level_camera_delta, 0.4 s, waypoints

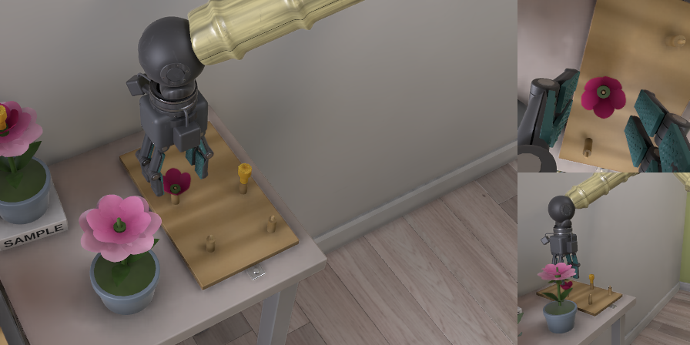R -62 870 713, 0 100 0, 85 0 52, 60. Camera 951, 6 77 63, 100 -7 0

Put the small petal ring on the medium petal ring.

R499515500500500500499
